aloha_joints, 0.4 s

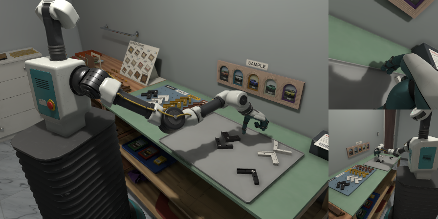R joints 35 51 58 29 -61 23, 497 -704 61, 2 -2 -100, 72 -70 3, 83, tips 15 -2 124, 24 96 125, 7 96 125, -10 40 66, -21 39 60. Torso joints 268. Base. Camera -583 -912 754, 73 49 -47, 53 -85 -6
[0.608, 0.887, 1.019, 0.504, -1.063, 0.398, 0.87, 0.015, -0.002, 0.124, 0.024, 0.096, 0.125, 0.007, 0.096, 0.125, -0.010, 0.040, 0.066, -0.021, 0.039, 0.060, 0.268, 0.000, 0.000, 0.000]

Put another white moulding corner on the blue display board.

[0.500, 1.003, 0.955, 0.492, -1.041, 0.669, 0.87, 0.015, -0.002, 0.124, 0.024, 0.096, 0.125, 0.007, 0.096, 0.125, -0.010, 0.039, 0.065, -0.021, 0.039, 0.060, 0.268, 0.000, 0.000, 0.000]
